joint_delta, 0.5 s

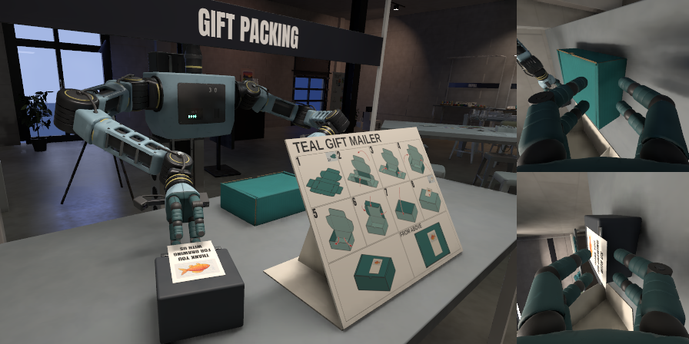R joints 81 53 -104 87 4 -53 -78, 695 -366 80, 88 -33 -34, -32 11 -94, 28, tips 19 -22 131, 19 22 131, -19 22 131, -19 -22 131. L joints 43 64 -46 102 118 -70 -67, 458 169 98, 0 -79 -62, 1 62 -79, 38, tips 18 27 131, 19 -27 131, -19 -27 131, -19 27 131. Torso joints 600. Base. Camera 1166 -608 349, -74 62 -26, 64 77 3

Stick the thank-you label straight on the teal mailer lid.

R496485502465502520500498t500503500i500498500m500498500r500502500 L500500500500500500500499t500500500i500500501m500500500r500500500 B500500500
